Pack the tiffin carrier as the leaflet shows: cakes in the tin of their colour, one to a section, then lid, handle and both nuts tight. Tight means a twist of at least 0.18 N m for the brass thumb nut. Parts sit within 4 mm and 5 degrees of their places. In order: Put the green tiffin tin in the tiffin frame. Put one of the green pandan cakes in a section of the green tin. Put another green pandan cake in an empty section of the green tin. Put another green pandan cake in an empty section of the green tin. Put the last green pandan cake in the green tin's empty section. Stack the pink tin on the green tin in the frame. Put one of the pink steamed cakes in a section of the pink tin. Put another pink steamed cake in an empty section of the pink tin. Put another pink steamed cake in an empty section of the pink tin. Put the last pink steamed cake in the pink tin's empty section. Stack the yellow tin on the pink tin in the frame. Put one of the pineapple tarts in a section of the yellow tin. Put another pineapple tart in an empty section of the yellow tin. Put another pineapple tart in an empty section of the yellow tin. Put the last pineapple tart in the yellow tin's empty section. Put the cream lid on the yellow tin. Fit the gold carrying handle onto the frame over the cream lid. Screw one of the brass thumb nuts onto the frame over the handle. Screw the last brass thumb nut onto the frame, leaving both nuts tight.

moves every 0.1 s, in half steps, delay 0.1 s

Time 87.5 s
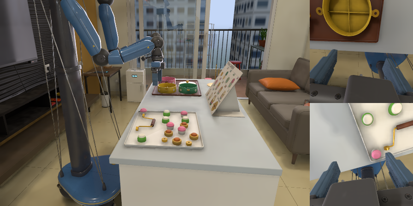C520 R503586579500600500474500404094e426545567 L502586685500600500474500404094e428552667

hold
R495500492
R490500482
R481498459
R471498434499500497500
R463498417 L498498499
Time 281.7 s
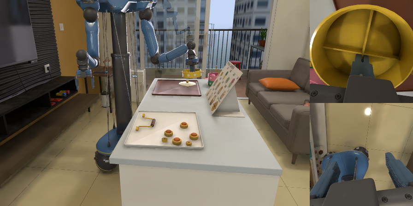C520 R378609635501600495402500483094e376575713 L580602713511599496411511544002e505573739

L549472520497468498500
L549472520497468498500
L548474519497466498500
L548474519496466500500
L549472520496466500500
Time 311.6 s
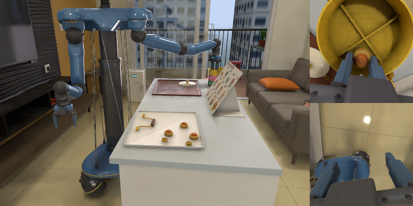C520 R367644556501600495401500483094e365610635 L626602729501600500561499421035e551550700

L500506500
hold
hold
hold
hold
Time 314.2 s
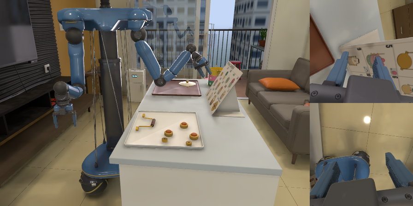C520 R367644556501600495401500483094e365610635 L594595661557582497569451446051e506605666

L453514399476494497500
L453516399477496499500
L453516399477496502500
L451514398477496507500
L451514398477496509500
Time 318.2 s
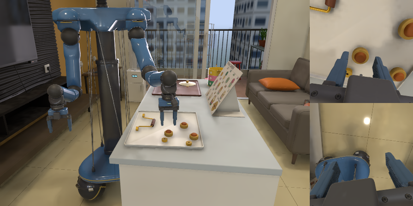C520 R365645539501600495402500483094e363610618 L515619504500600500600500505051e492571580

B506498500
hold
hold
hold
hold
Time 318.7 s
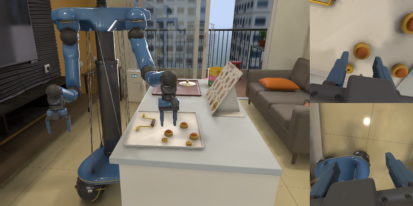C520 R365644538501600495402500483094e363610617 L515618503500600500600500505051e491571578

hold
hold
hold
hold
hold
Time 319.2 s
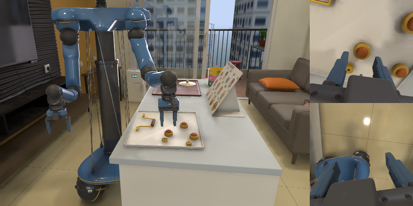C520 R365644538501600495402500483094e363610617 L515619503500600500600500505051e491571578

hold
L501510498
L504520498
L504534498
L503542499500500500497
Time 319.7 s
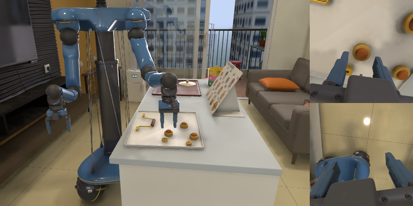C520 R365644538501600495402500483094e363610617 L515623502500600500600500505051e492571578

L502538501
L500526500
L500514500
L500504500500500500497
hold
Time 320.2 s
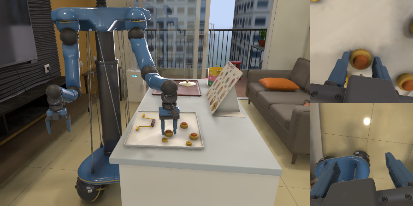C520 R365644538501600495402500483094e363610617 L516629502500600500600500505045e492571578

L499498502500500500497
hold
L500500500500500500497
hold
L500498500
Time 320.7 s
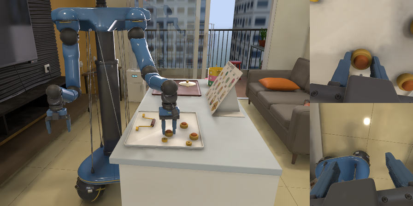C520 R365644538501600495402500483094e363610617 L516629502500600500600500505040e492571578

L500498500500506500497
L500498500500514500500
L500496500500516500500
L500496500498514499497
L500498500498510499500
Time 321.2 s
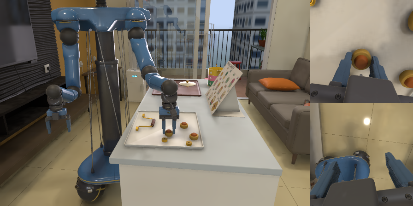C520 R365644538501600495402500483094e363610617 L516629502500600500600500495037e492571578

L499500502500504500500
hold
L500498500500500500497
hold
hold
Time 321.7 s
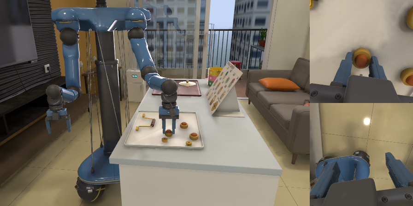C520 R365644538501600495402500483094e363610617 L516629502500600500600500493035e491571579

hold
L499486502
L503474507
L515472524495498497500
L529472544490496494500
L540468564485494490500
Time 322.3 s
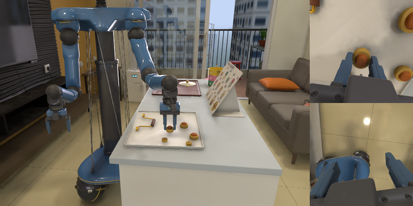C520 R365645538501600495402500483094e363610617 L519623507503600496600497494035e492578584

L549464579481492488500
L552466586481492488500
L553466584481494488500
L552464583483494486500
L552464583483494486500
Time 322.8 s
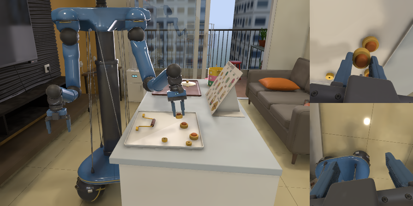C520 R365644538501600495402500483094e363610617 L533613528515596478599485502035e493595604

L549468576483494489500
L542472567485494490500
L531480548489496491500
L518488528494496494500
L507494512498498499500
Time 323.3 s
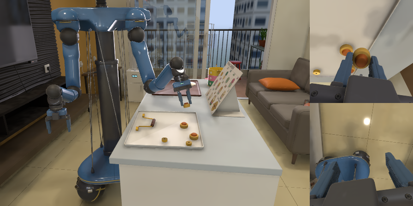C520 R365644538501600495402500483094e363610617 L543606544524591466597478509035e493601616

L502498504
hold
hold
B499500500
B492503500
B481507500
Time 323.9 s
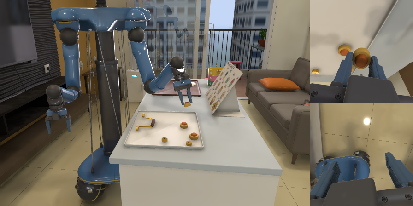C520 R365645538501600495402500483094e363610618 L543606544523591467597478509035e493601617

B467511500
B456514500
B448516500
B445518500
B445518500
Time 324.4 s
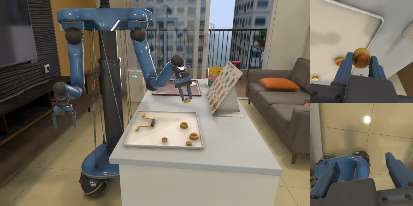C520 R368644561501600495402500483094e366610643 L547606567523591467597478509035e497601642

B449517500
B456514500
B467511500
B479507500
hold
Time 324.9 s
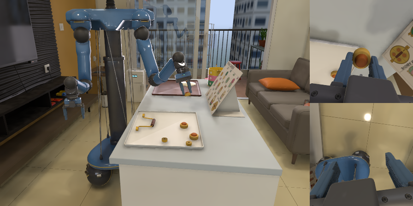C520 R372644587501600495402500483094e370610665 L550606593523591466597479509035e500601665

hold
L500500493500500500500 B500500500
L503488499493500493500
L508472510486500489500
L519468529485496490500
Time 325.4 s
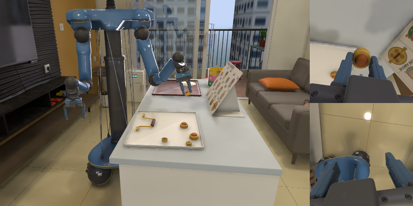C520 R372645587501600495402500483094e370610666 L551605593526589463596476510035e499602667

L535472546487494491500
L547480563491492492500
L556482579494488494500
L560482588498488496500
L561482591499488494500
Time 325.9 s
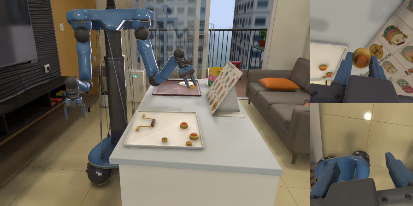C520 R372645587501600495402500483094e370610666 L563598609535583457593471520035e501604676

L559482590500488493500
L560482588500488493500
L560484588502488494500
L562482589503488492500
L562482589503486492500
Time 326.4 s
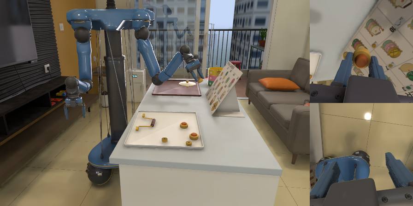C520 R372644587501600495402500483094e370610666 L580593634545581461589465530035e507604683

L562482589504486493500
L559482590506486494500
L558482592508486495500
L561482591508486498500
L561484591509486501500
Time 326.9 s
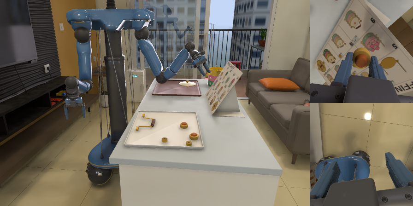C520 R372644587501600495402500483094e370610666 L597588658553580471583459539035e517601690

L558484592510486504500
L555484592510486506500
L555484592509486508500
L556484590509486508500
L556484590508486510500
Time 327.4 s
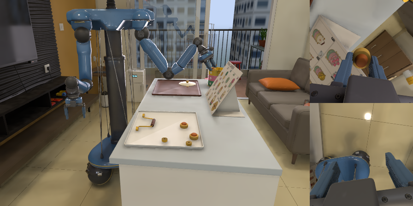C520 R372644587501600495402500483094e370610666 L614584683551584485579460546035e531593697

L555484592508484510500
L553484591509486515500
L552484590507486523500
L552484590504486527500
L548486588504486527500
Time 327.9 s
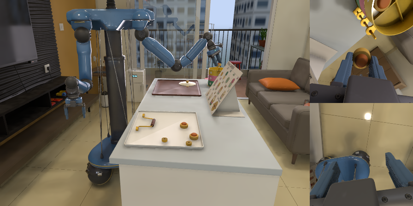C520 R372644587501600495402500483094e370610666 L629580708538593497578470554035e548575706

L545490581503488528500
L542498572503488528500
L525526549501492524500
L512556526498496522500
L504558509496500521500
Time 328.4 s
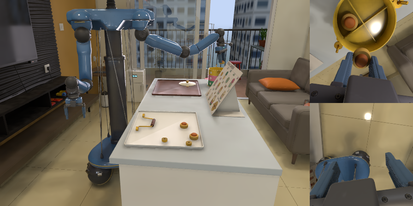C520 R372644587501600495402500483094e370610666 L639583726512599502578489561035e559554714

L497540501497500519500
L497518498499500513500
L499504497
hold
hold
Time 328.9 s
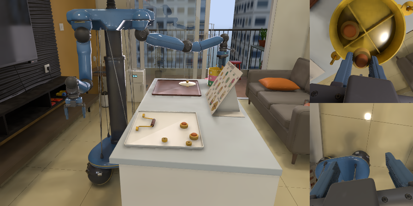C520 R372644587501600495402500483094e370610666 L639591727500600500579500561035e562546714

L501506503
L501516506
L501530506
L502540504
L501544503
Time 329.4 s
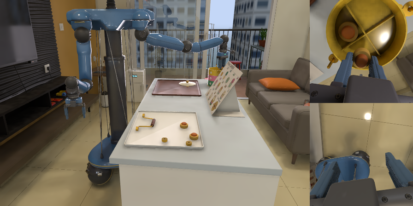C520 R372644587501600495402500483094e370610666 L640596727500600500579500561035e561547714

L500538500
L500528500
L500516500501500498513
hold
L500500500
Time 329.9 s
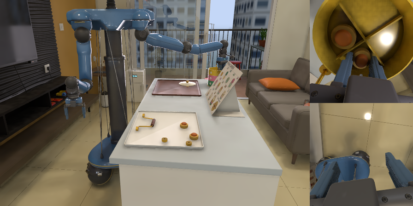C520 R372644587501600495402500483094e370610666 L640604728500600500579499561035e561549714

L500500500
hold
hold
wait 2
L500488500
L500472500498500499500
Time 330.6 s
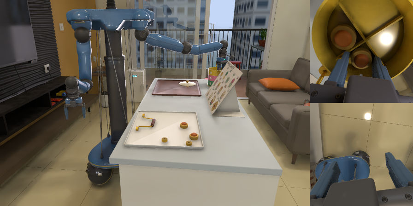C520 R372644587501600495402500483094e370610666 L640603728500600500579499561048e561549714

L502448501499500494500
L500430500499500490500
L498420492500500486500
L491426480500502478503
L480456464498502473500
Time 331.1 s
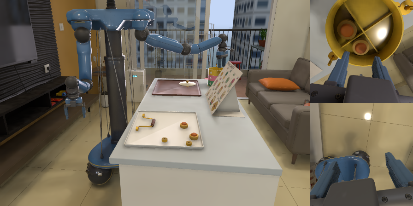C520 R372644587501600495402500483094e370610666 L640586726510599499579492561048e558556714

L469492449498502473500
L460510436498504473500
L451516424497504472500
L446520418496502476500
L443520414496502481500
